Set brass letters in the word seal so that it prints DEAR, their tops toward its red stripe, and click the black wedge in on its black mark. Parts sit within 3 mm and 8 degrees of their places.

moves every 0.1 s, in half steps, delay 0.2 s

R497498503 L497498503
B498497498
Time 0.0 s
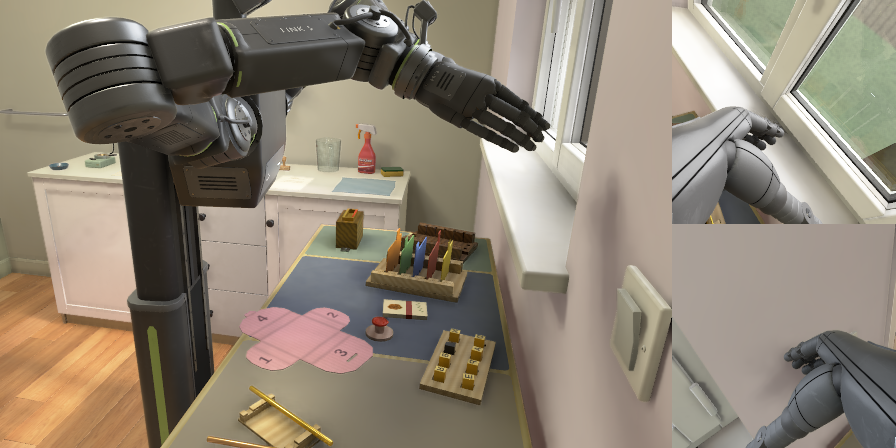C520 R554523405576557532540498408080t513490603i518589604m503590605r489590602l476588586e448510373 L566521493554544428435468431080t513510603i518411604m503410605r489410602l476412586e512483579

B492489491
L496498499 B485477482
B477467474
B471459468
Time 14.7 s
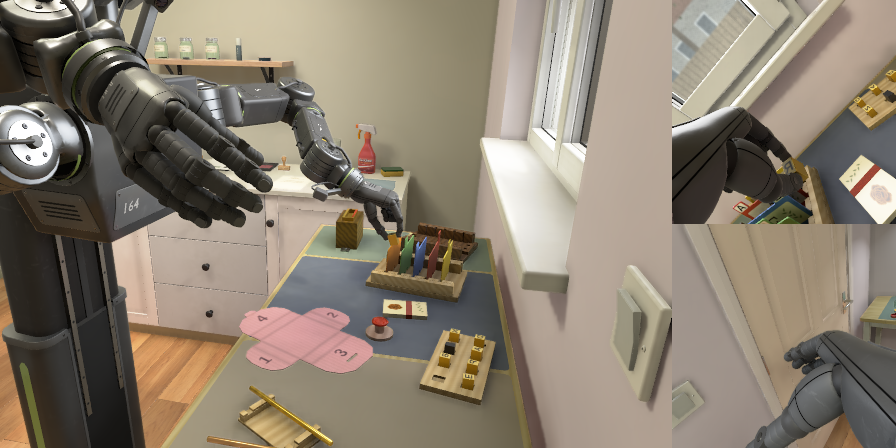C520 R485523340581557512516498401080t513490603i518589604m503590605r489590602l476588586e375510334 L529590494534594496410533530005t512472605i513447605m505462554r491465548l482466544e468536572

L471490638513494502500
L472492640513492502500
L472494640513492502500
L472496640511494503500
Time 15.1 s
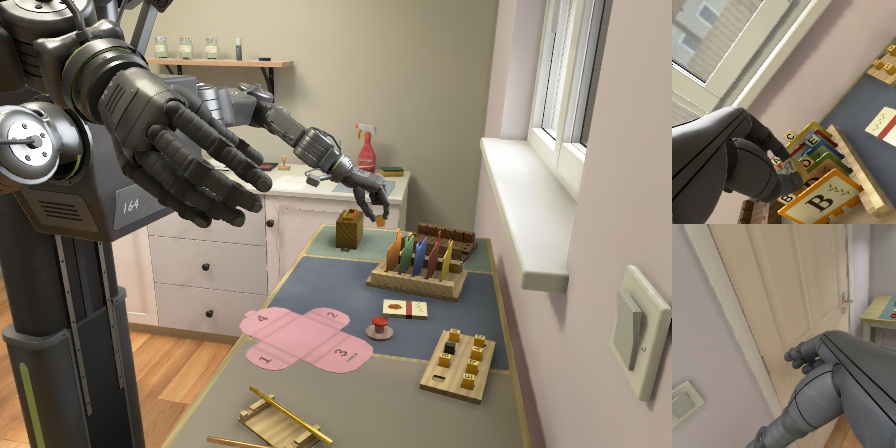C520 R485523340581557511516498401080t513490603i518589604m503590605r489590602l476588586e375510334 L524589517532595504409530529005t512472605i513447605m505462554r491465548l482466544e442539580

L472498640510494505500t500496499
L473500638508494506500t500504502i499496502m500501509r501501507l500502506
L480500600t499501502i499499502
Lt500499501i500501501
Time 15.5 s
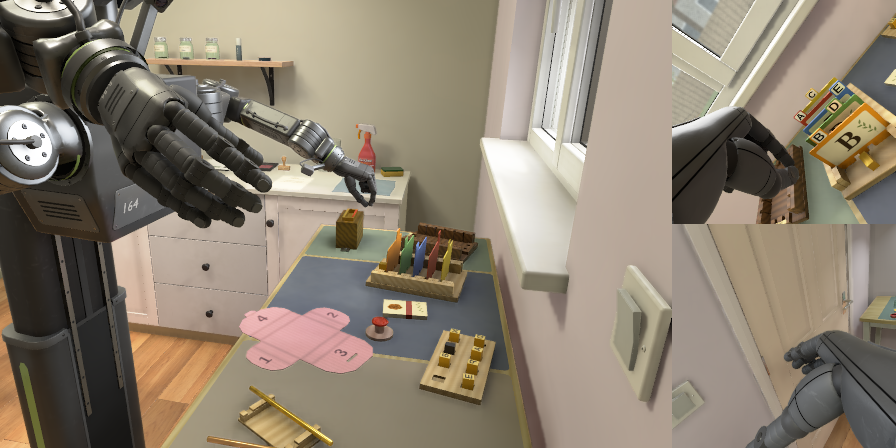C520 R485523340581557511516498401080t513490603i518589604m503590605r489590602l476588586e375510334 L520589540530595510407526528000t513465603i514452604m505463556r491465550l482466545e423534580

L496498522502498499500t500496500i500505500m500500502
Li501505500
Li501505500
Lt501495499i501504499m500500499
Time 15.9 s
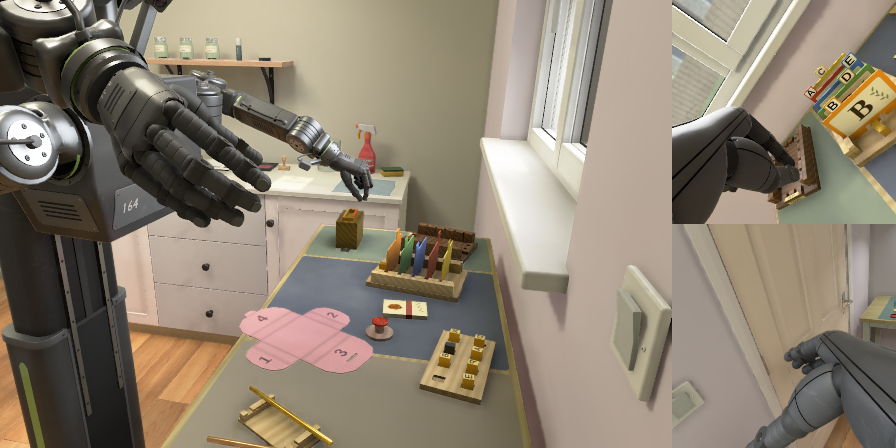C520 R485523340581557511515498401080t513490603i518589604m503590605r489590602l476588586e375510334 L518589547529595512407525527000t513465605i513454606m505463563r492466555l482468550e419532579

L498500499499504498500t501494498i501505498
L499500496501514496500t500501499i499499499
L500502492504526493500t500511500i499491500
L503510482508542493500t500516500i499487500m500500501
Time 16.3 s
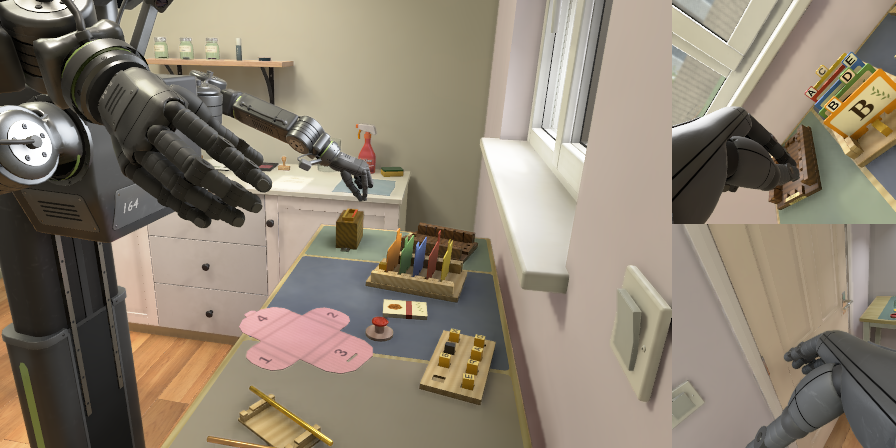C520 R485523340581557511515498401080t513490603i518589604m503590605r489590602l476588586e375510334 L518589547530595512407525528000t513464605i514455606m505463562r492466555l482468550e419532579

L504520474513556494500i499488500
L508530466517568495500
L511538461522572495500
L511544455524576495500
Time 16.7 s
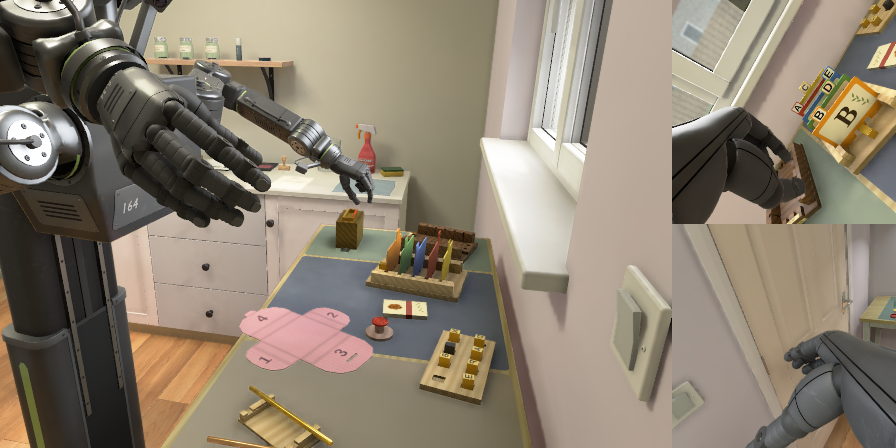C520 R485523340581557511515498401080t513490603i518589604m503590605r489590602l476588586e375510334 L519591544535593509418526550013t513478605i513442605m505463563r492466555l482468550e422526579

L512548450524576495500t500501500
L510554449521576494500
L508556450521576494500
L506558450522576489500
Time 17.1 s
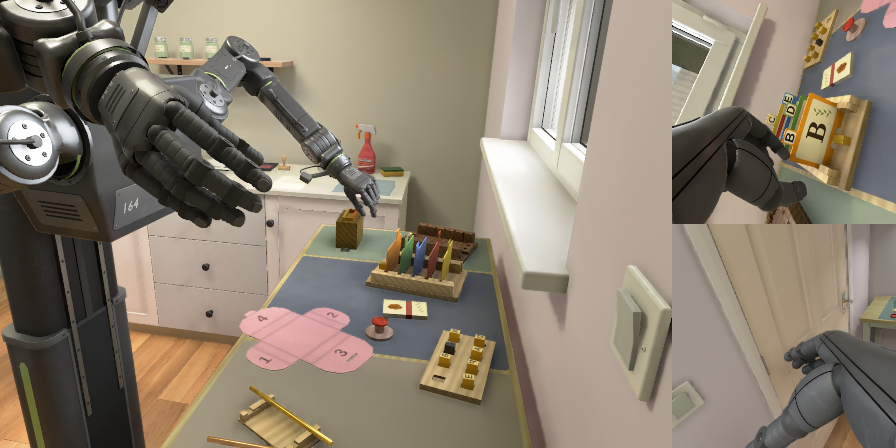C520 R485523340581557511515498401080t513490603i518589604m503590605r489590602l476588586e375510334 L522597537541591506446519582015t513480604i513441605m505463563r492466555l482468550e440513577

L505558455523574485500
L504558457523572478500
L503556463520568471500
L502550472514558464500
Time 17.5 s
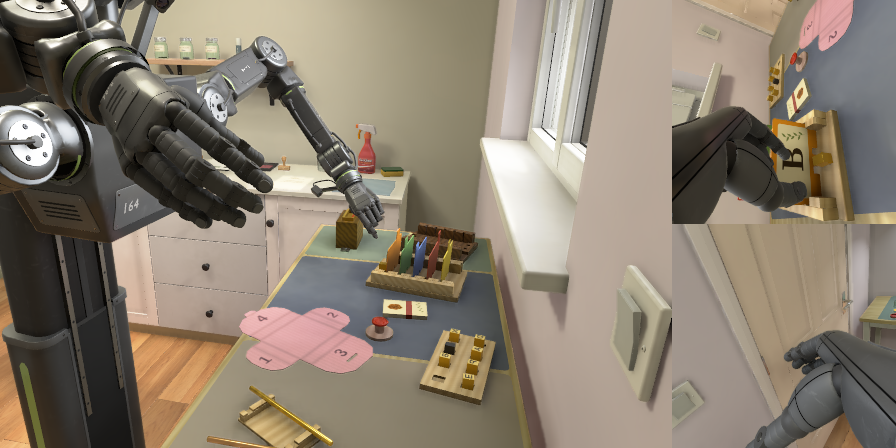C520 R486523340581557511515498401080t513490603i518589604m503590605r489590602l476588586e375510334 L524606528548588498486509599016t513480604i513441605m505463563r492466555l482468550e457513574

L500540481507548460500
L498528488500534465500
L496518495498520471500
L498510499497510482500
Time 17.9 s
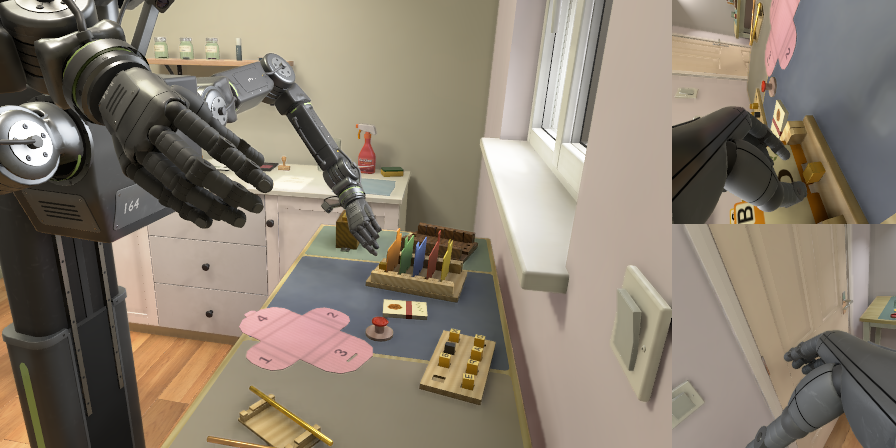C520 R486523340581557511516498401080t513490603i518589604m503590605r489590602l476588586e375510334 L525614524561578487519501598016t513480604i513441605m505463563r492466555l482468550e461522574

hold
hold
hold
hold
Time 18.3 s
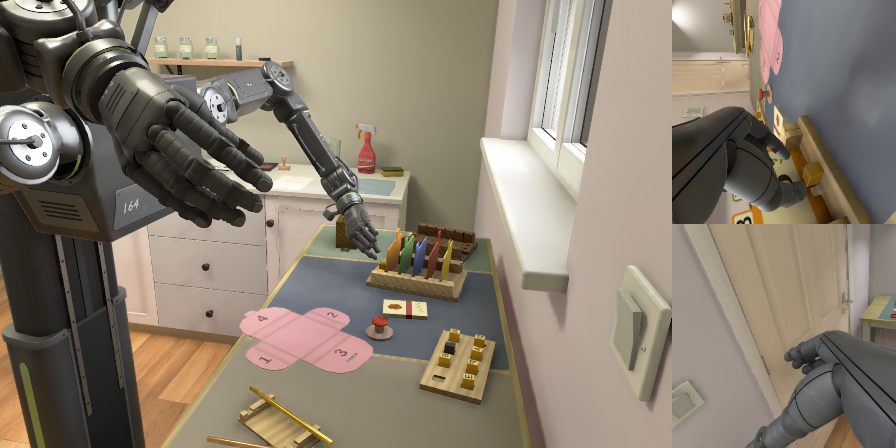C520 R486523340581557511515498401080t513490603i518589604m503590605r489590602l476588586e375510334 L526616523568571482526500597016t513480604i513441605m505463563r492466555l482468550e461527575

hold
hold
L498498499
hold
hold
L496498499
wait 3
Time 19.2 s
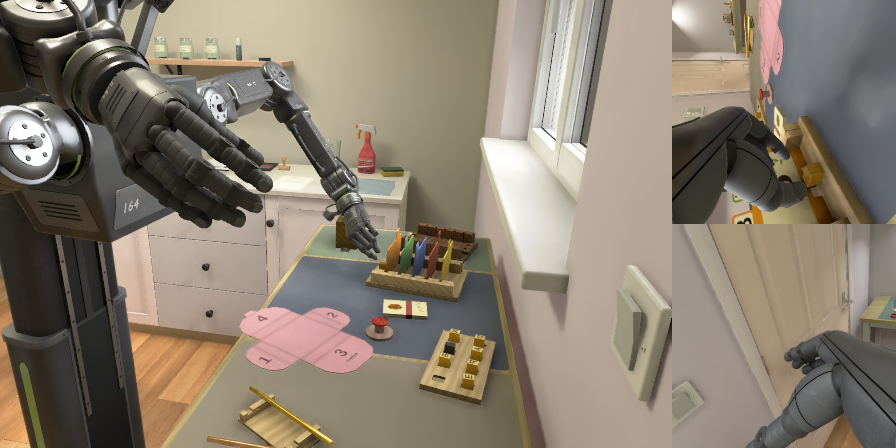C520 R485523340581557511515498401080t513490603i518589604m503590605r489590602l476588586e375510334 L525616523568571482526500597016t513480604i513441605m505463563r492466555l482468550e460527575

L504508499
L510518497
L515526495500502500500
L517526495
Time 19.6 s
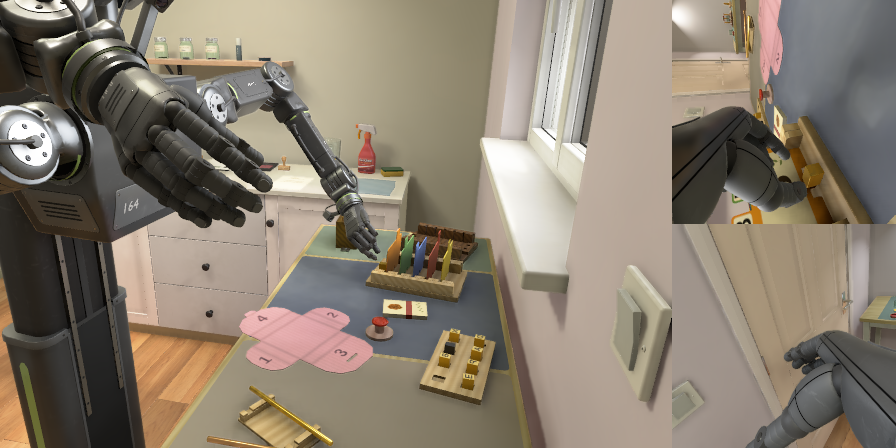C520 R485523340581557511515498401080t513490603i518589604m503590605r489590602l476588586e375510334 L526616523568571482526500597016t513480604i513441605m505463563r492466555l482468550e461527575

L519524494
L517522495
L511514497
hold
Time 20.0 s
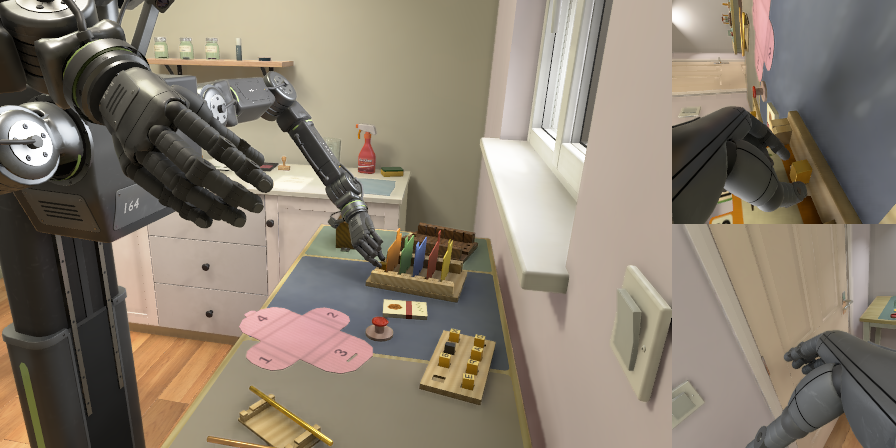C520 R486523340581557511515498401080t513490603i518589604m503590605r489590602l476588586e375510334 L529621522567571481527500596016t513480604i513441605m505463563r492466555l482468550e462533575

hold
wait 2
Lt500495500i500505500
hold
Lt500495500i500505500
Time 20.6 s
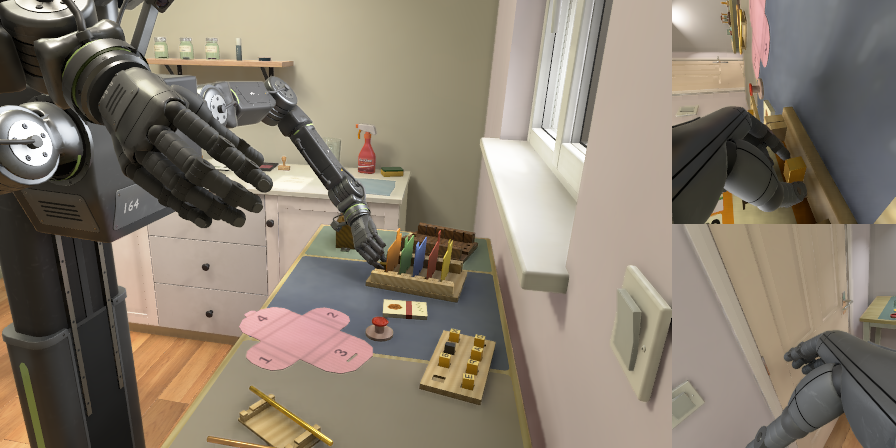C520 R485523340581557511515498401080t513490603i518589604m503590605r489590602l476588586e375510334 L530622521567571481527500596016t513480604i513441605m505463563r492466555l482468550e463536575

Lt500496500i501506500
Lt500496500
Lt500496500i501506500
Lt500495500i500506500
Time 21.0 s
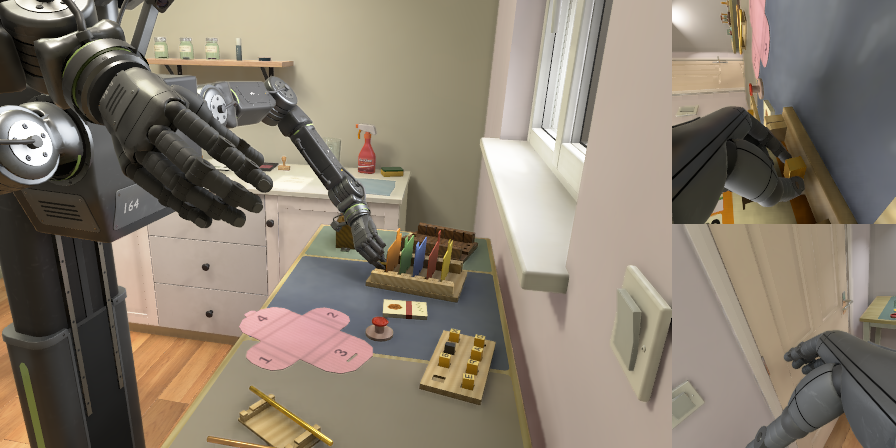C520 R485523340581557511515498401080t513490603i518589604m503590605r489590602l476588586e375510334 L530622521567571481527500596007t513475605i513447606m505463563r492466555l482468550e463536575

Lt500497499i500504499
Lt501493498i501508497m500500498r500500498l501499499
Lt501491497i502509496m500500497l501500498
L494490502t501489497i502510497r499500497l501500498
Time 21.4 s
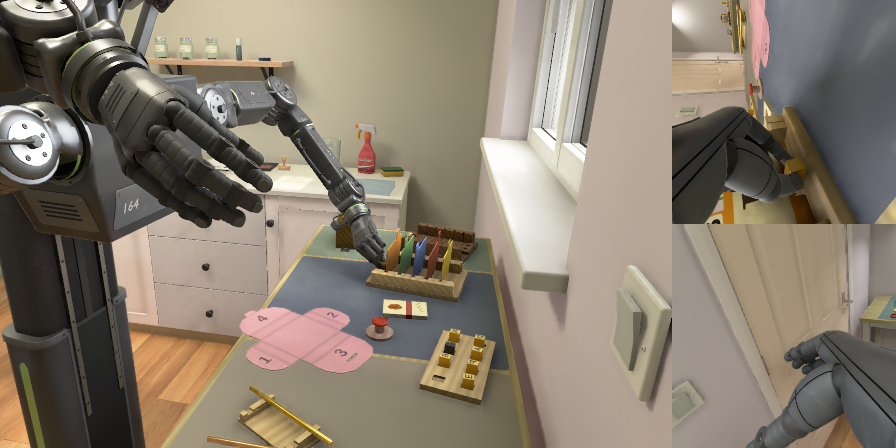C520 R485523340581557511515498401080t513490603i518589604m503590605r489590602l476588586e375510334 L530622521568571481527500596003t513473605i513450606m505463563r492466555l482468550e463536575

L484472503t501489497m500500497l500500498
L468460506499494498500i501510497r500500498l500500498
L447458510499480498500m500500497r500500498
L429468515499464498500r500500498l501499498
